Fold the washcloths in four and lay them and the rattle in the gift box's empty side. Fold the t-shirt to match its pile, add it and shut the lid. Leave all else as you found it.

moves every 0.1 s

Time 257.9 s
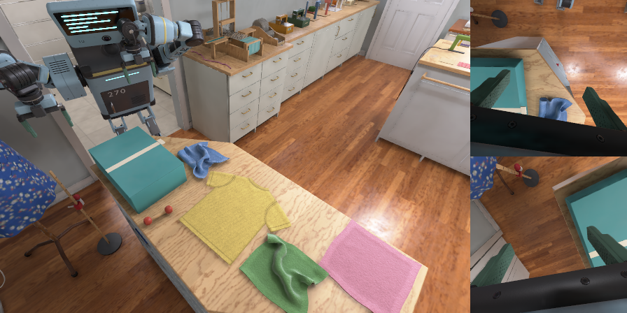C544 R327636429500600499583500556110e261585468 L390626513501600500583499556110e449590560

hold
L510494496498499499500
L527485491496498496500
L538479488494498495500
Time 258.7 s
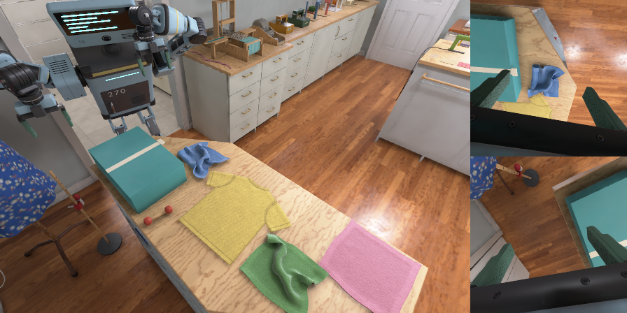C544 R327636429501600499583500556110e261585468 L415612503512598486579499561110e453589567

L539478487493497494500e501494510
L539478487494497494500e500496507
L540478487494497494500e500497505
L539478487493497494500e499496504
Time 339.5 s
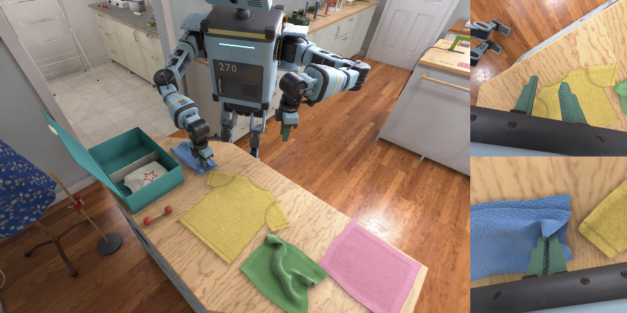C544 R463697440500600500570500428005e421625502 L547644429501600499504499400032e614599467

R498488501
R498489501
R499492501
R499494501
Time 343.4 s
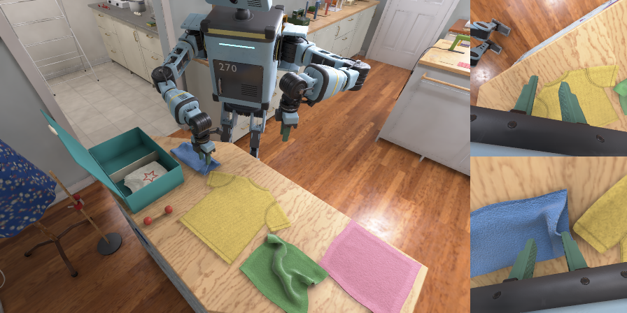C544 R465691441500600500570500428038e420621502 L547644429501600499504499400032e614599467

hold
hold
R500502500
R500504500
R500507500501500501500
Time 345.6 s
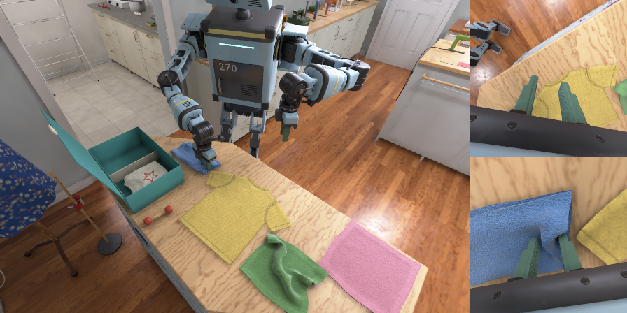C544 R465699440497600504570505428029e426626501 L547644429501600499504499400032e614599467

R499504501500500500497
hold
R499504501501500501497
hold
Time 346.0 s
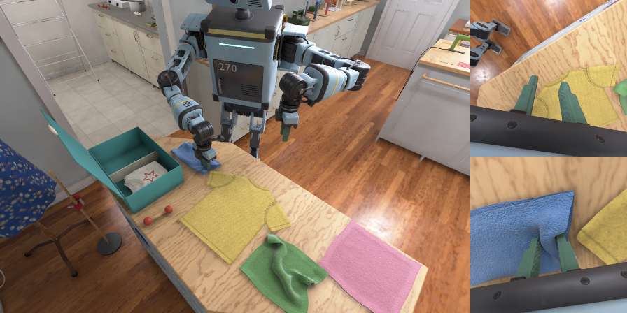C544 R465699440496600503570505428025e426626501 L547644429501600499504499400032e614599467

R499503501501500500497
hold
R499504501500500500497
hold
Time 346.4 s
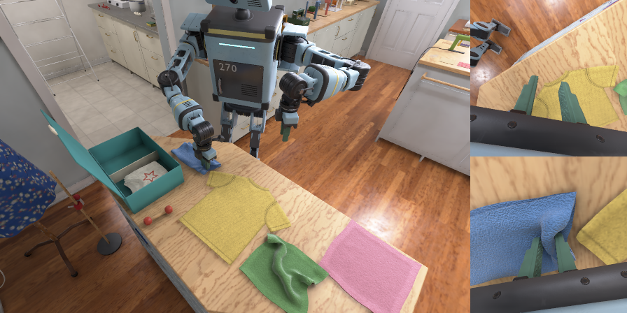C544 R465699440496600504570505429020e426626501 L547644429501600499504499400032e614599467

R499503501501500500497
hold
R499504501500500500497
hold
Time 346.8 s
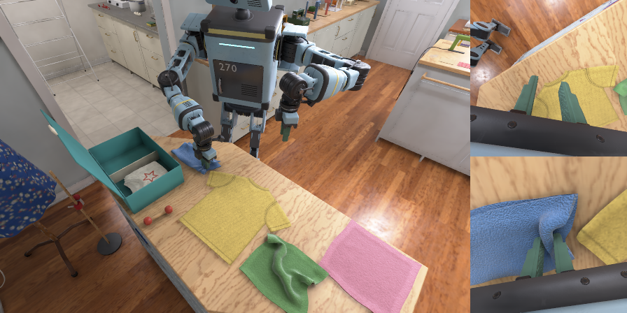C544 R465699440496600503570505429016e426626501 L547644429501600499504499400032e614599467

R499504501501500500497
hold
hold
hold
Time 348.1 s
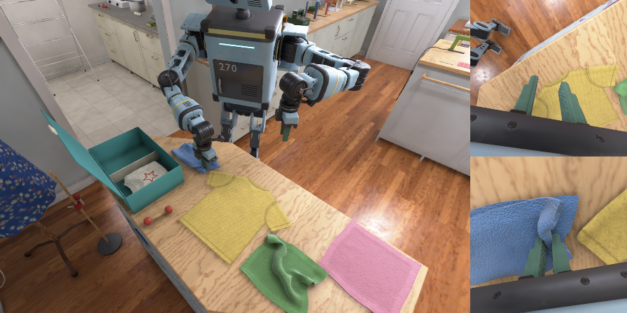C544 R465699441496600503570505428011e426626501 L547644429501600499504499400032e614599467

R500504501500500500496
hold
hold
hold
R499501501500500499497
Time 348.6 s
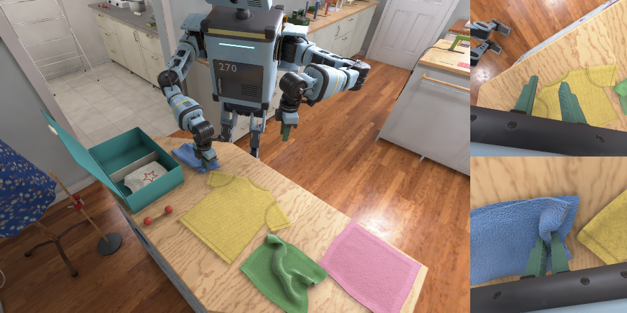C544 R465699441496600503570505428009e426626501 L547644429501600499504499400032e614599467

R499498501
R499494501499500498500
R499489501498500498500
R498487501498500498497
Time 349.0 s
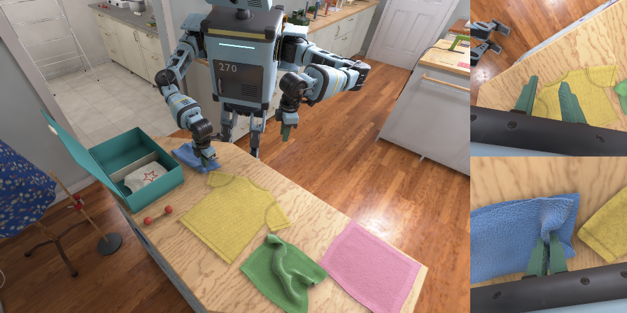C544 R465696441498600501570502429006e422625502 L547644429501600499504499400032e614599467

R499488502499500498504e489491501
R498489503499500498500e488492502
R497489503498500498500e487494504
R497488503498500498500
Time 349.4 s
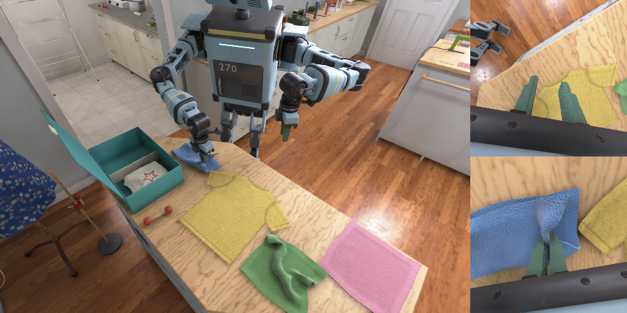C544 R464692442500600499570499429006e417622503 L547644429501600499504499400032e614599467

R497490504498500498500
R498492503499500498500
R498494501499500498500
R499497501
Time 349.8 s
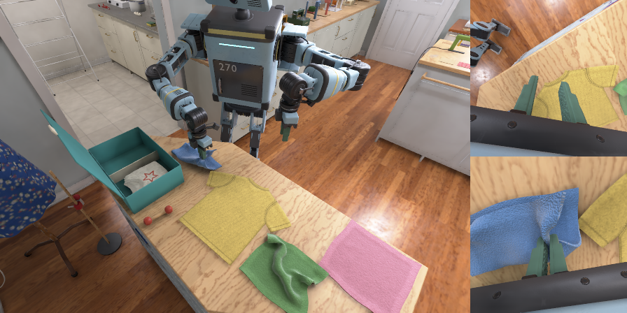C544 R463687443503600497570495429006e413620504 L547644429501600499504499400032e614599467

hold
hold
hold
hold
R501503499
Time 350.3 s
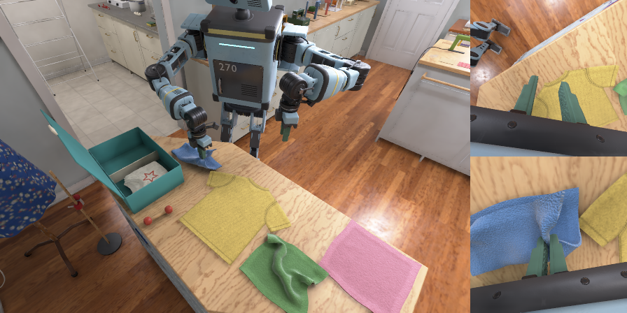C544 R463687443504600496570495429006e413620505 L547644429501600499504499400032e614599467

R502506498501500501500
R504510497502500502500
R504512496502500502500
R504513496501500502500
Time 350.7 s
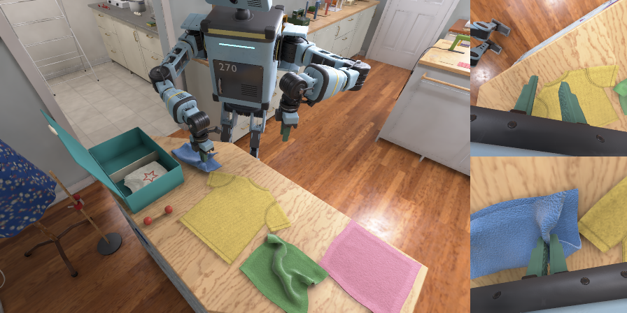C544 R464691442501600499570499428006e417622503 L547644429501600499504499400032e614599467

R503513496
R503514497500500501500
R502514499
R501511500
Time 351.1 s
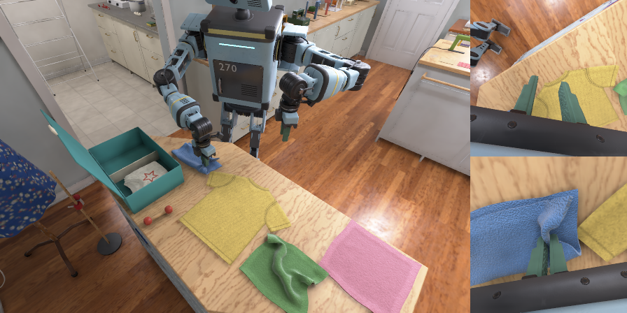C544 R465697441500600500570500429006e422625502 L547644429501600499504499400032e614599467

R500508499
hold
R501502500
hold
hold
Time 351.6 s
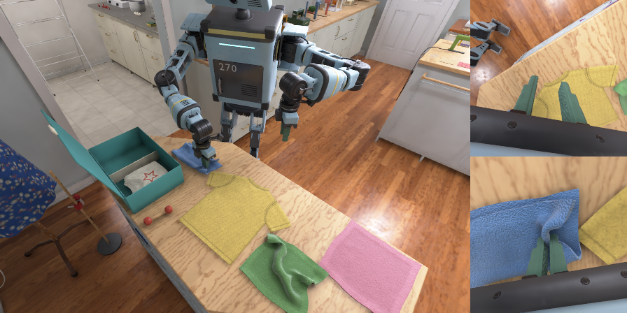C544 R465699441500600499570500428006e422626502 L547644429501600499504499400032e614599467

R500500500501500500538
hold
hold
hold
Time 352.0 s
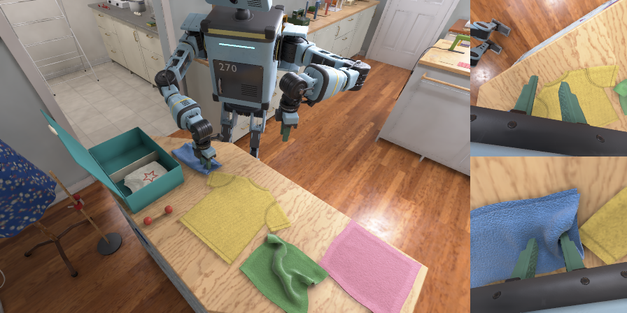C544 R465699441500600500570501429040e423626502 L547644429501600499504499400032e614599467

hold
hold
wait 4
R499494502
R497486504
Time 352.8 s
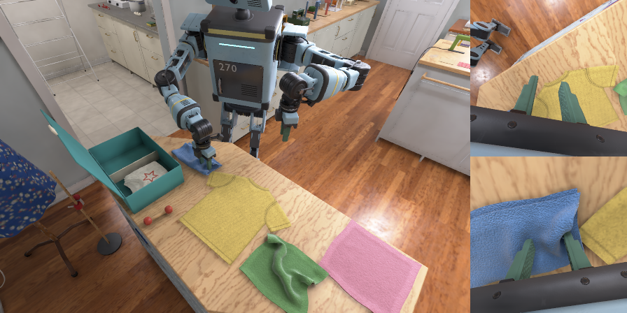C544 R465698441500600500570501428043e422625502 L547644429501600499504499400032e614599467

R494479506
R491476510e480485504
R489477515e475485507
R485479518e473488510
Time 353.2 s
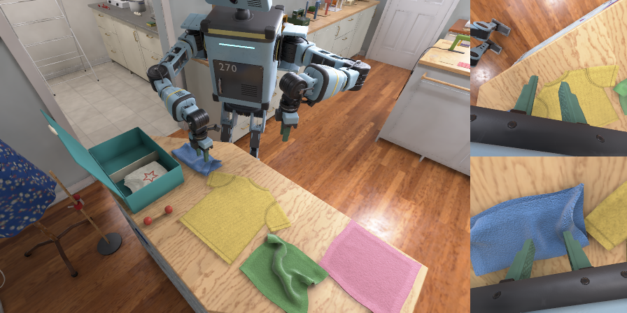C544 R462688446500600500570500428044e413620504 L547644429500600499504499400032e614599467

R483482520e473490512
R483483520
R486487516
R490491511
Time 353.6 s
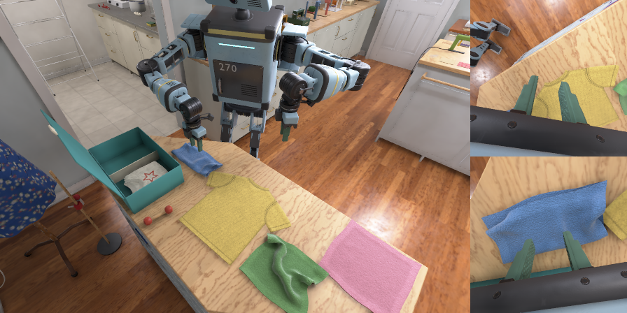C544 R455680454500600500570500428044e403616510 L547644429501600499504499400032e614599467

R495496506
hold
hold
R500504500500500500540
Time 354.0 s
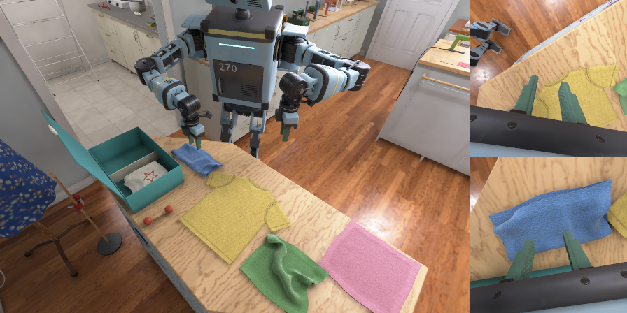C544 R453679456500600500570500428044e401615511 L547644429501600499504499400032e614599467

R500508499500499500540
R499513499500499500540
R498517498500499500537
R498518498
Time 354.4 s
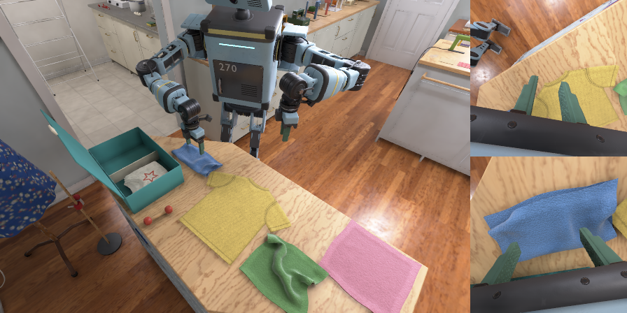C544 R453685455500600500571500429096e402618511 L547644429501600499504499400032e614599467

R499518498500499500500
R498518498500498500500
R498518499
R499518500
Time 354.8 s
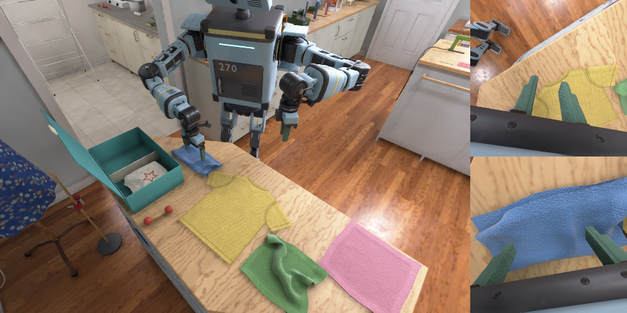C544 R452693454500600501572501431105e403622511 L547644429501600499504499400032e614599467

R500517500
R500514500e502504500
R500510500e502502500
R500505499e501501500
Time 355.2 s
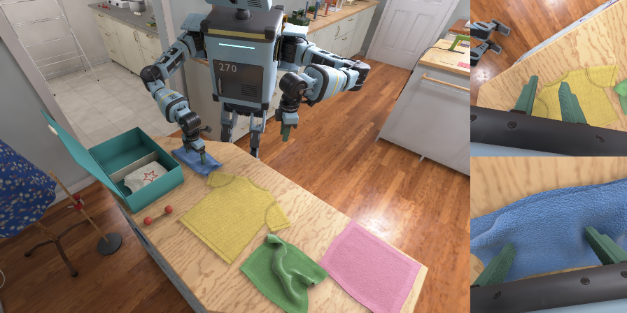C544 R452699454500600500572501431105e404625511 L547644429501600499504499400032e614599467

hold
R500502500500500500500
hold
R500502501
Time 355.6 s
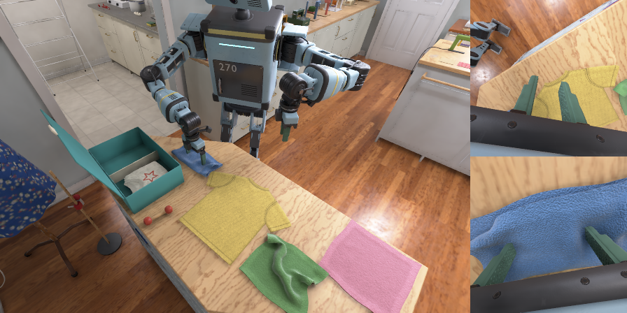C544 R452699454500600500572500431105e404625511 L547644429501600499504499400032e614599467

R501502503500501500500
R501502506500503500500
R502501509500505500500
R502501511501507500500
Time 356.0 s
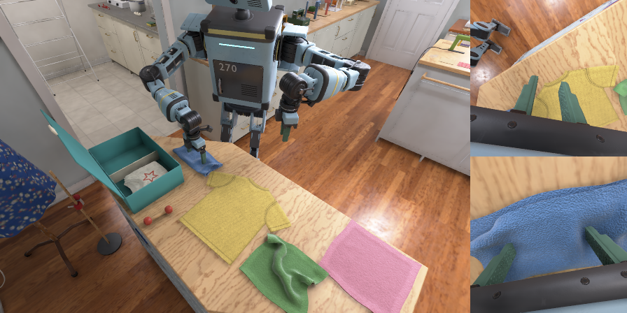C544 R453699457500600500568500427105e403625512 L547644429501600499504499400032e614599467

R501502511501509500500
R501502509500510500500
R501502508500511500500
R501502508501511500500
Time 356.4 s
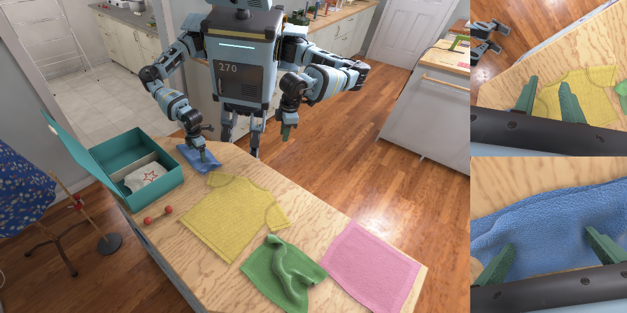C544 R454699460500600499556499417105e401626514 L547644429501600499504499400032e614599467

R501502507501510500500
R501501507501510500500
R501501507500511500500
R500502507500511500500
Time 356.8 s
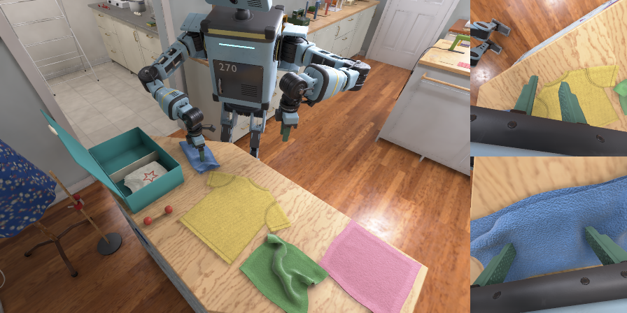C544 R454699463500600499543499410105e400627515 L547644429501600499504499400032e614599467

R500502507501511500500e498499502
R501502507501511500500
R501501507500511500500
R501502507500511500500
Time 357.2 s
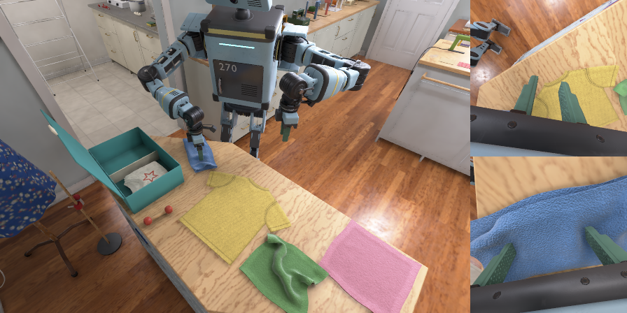C544 R455699465500600499528499404105e399627516 L547644429501600499504499400032e614599467

R501501507501511500500
R500501507501511500500
R500502506500510501500
R501502506500510501500
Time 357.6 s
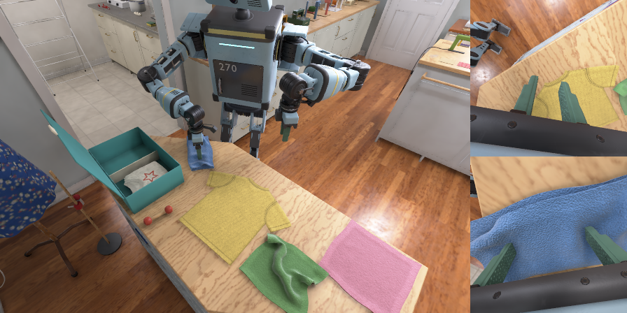C544 R455699467500600499515500401105e399628517 L547644429501600499504499400032e614599467

R501501507501511500500
R501501507501511500500
R501502505500508500500
R500502504500506500500
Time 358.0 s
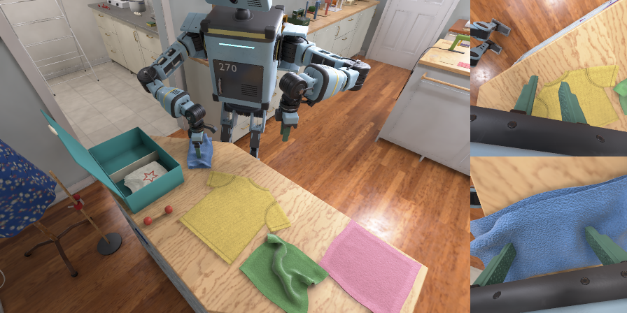C544 R456699470500600499499499400105e398630518 L547644429501600499504499400032e614599467

R500501503501504500500
hold
hold
R499492501500500500493
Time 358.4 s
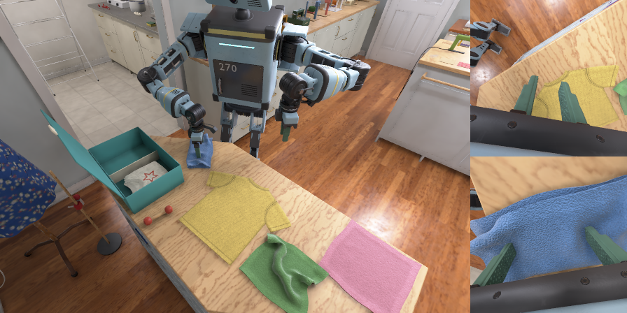C544 R456699470500600500497500400105e398630518 L547644429501600499504499400032e614599467

R499483501
R500479500501497501493e498486495
R500480501501493503493
R500485502501488505493
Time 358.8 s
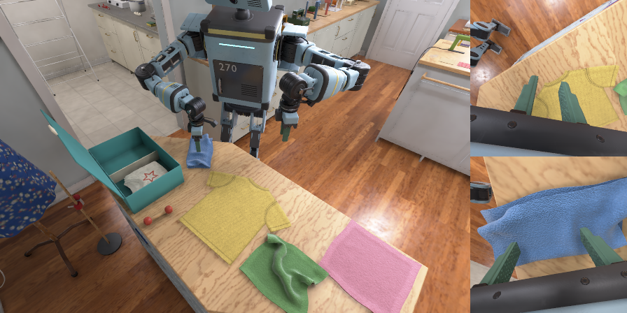C544 R456690471497600500505501400087e397625517 L547644429501600499504499400032e614599467

R500491503502485506493
R500494503502483507493
R500496502502483507493
R500497502502483507493
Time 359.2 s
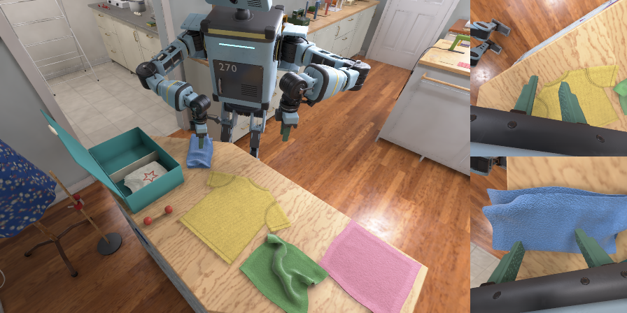C544 R456688472486599502530506405073e400622513 L547644429501600499504499400032e614599467

R500496502502483507493
R500497503502483507493
R500497503502483507493e508491492
R500496502501483507494
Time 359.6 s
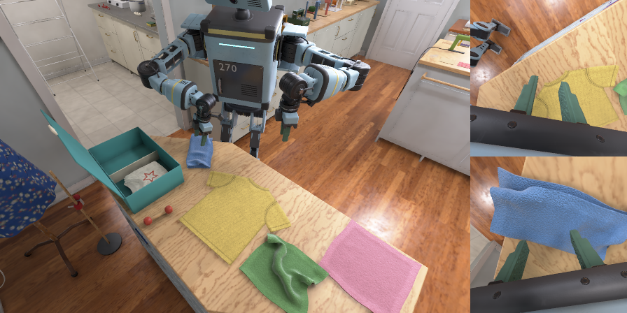C544 R456686473475597499553513416060e403619510 L547644429501600499504499400032e614599467

R500496501501483507500
R500497502502483507500
R500497502502483507500
R500497502502484507500
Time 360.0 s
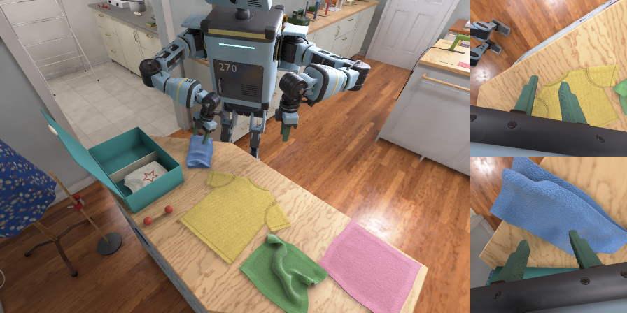C544 R456685474466594494571522433060e406616507 L547644429501600499504499400032e614599467

R500496501502484507500
R501496501502483507500
R501496501502483507500e507490494
R500496501502483507500e506489495
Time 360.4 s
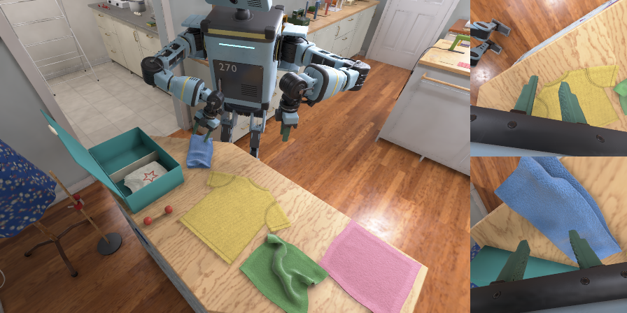C544 R456683474458590487583532454060e409612505 L547644429501600499504499400032e614599467

R501497501502483507500e506491496
R501496501501483507500
R501497502501484506500
R501497502502484506500
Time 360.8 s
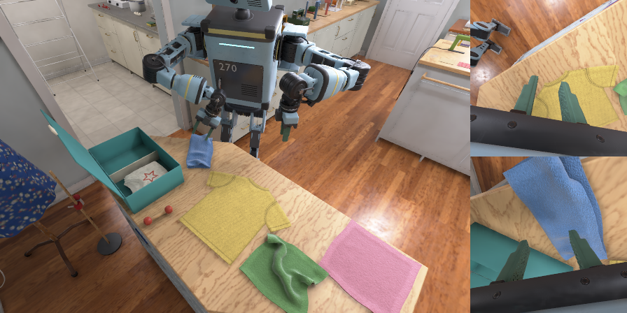C544 R456681475454586478588542477060e411609503 L547644429501600499504499400032e614599467

R501496501502483507500
R502496501502483507500
R502496501502483507500
R501496501502483507500e506489496
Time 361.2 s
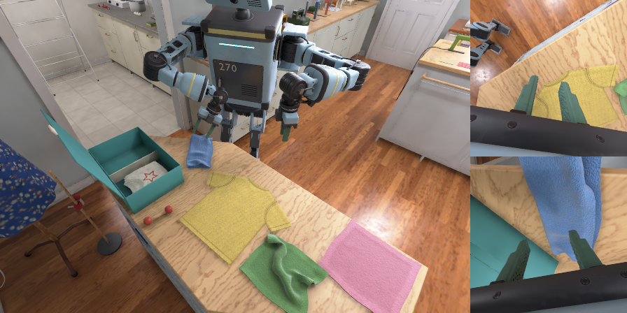C544 R457679475451581468586552502060e413606502 L547644429501600499504499400032e614599467

R502496501502483507500
R502496501502483507500
R502496500501484507500
R502497501501484507500
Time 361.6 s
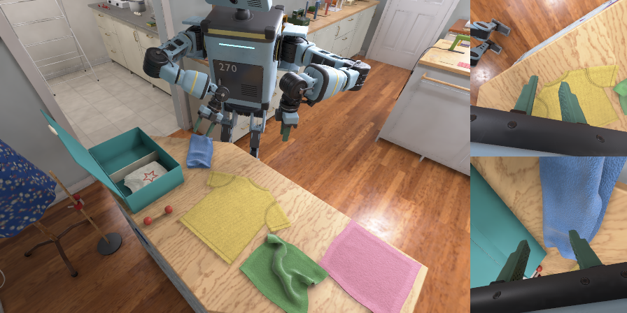C544 R458678475452578459578559522060e415601501 L547644429501600499504499400032e614599467

R502497501502483507500
R502496501502483506500
R503496501502483506500e504487499
R503496501502483507500e506486499
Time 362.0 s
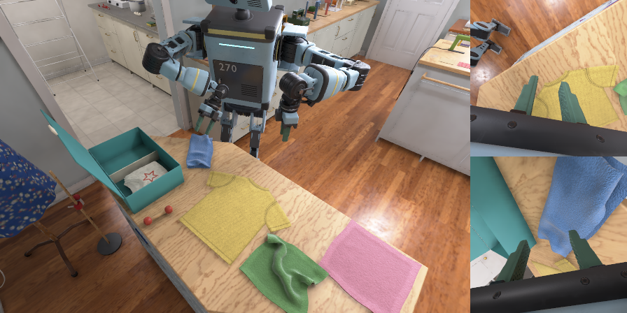C544 R459676476457574448560566545060e417596500 L547644429501600499504499400032e614599467

R503497501502483507500e504488499
R503497502502483507500
R502497502502484507500
R502496501501487505500
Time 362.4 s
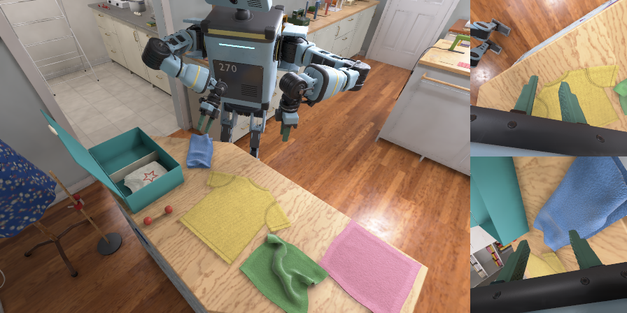C544 R460675476464571440540570559060e418591500 L547644429501600499504499400032e614599467

R502498501501491503500
R501499500500495502500
hold
hold
hold
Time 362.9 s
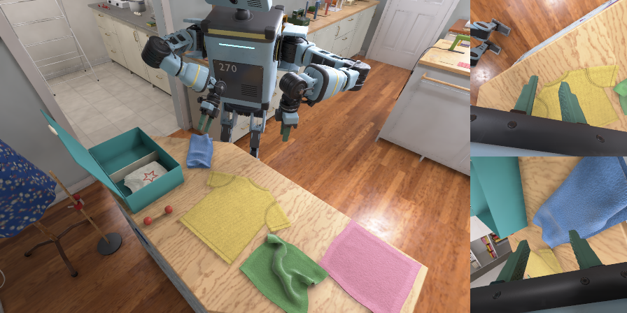C544 R461674477466571438534571562060e419590500 L547644429501600499504499400032e614599467

B497497504
B493492511
B489486518
B484481525
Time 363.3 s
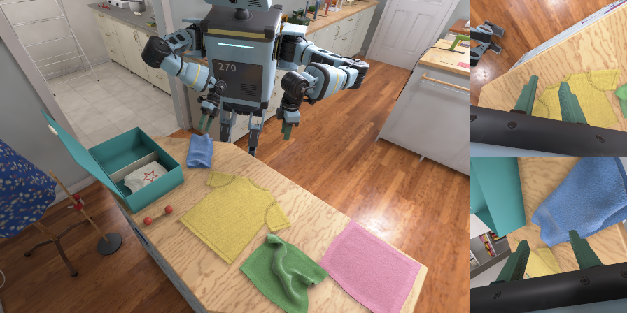C544 R461674478468571437532571563060e418590501 L549644434500600500507500400032e615599474

B480476531
B477472537
B475468541
B473466544
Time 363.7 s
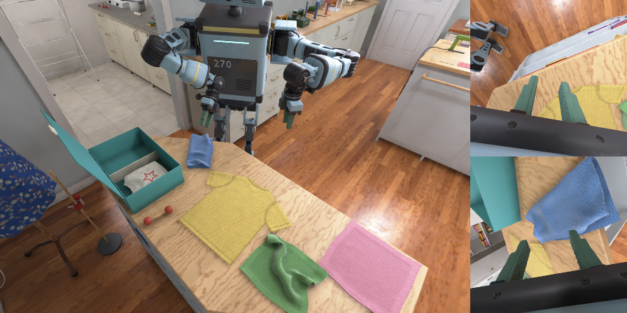C544 R462674486475571434525571566060e417590504 L554644452500600499518499402032e615599499

B472464547
B472464547
B471463547
B472465545
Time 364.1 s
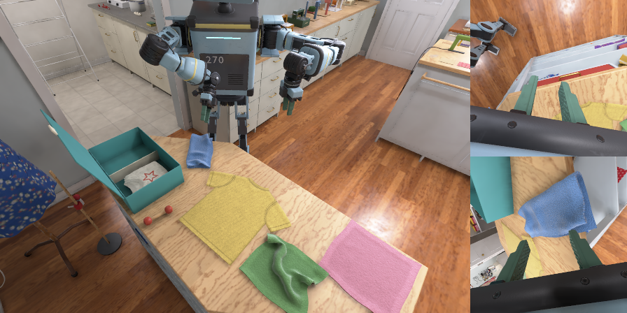C544 R461674497485571431515571569060e414590507 L558644476501600500532499405032e611599532

B475468541
B477471538
B480475533
B484480526
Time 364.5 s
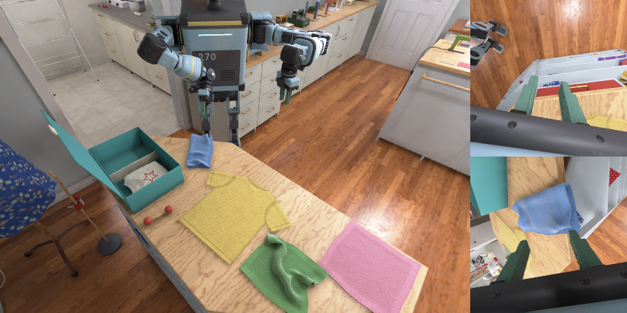C544 R459674505493571429507571570060e412590510 L557644496501600499543499410032e604599557

B488485520
B492491513
hold
hold
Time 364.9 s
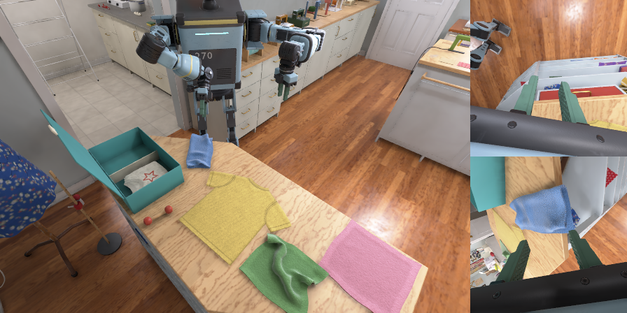C544 R458674508496570429504571570060e411590511 L557644503501600499547499412032e601599566

hold
hold
hold
R499504500499500500500
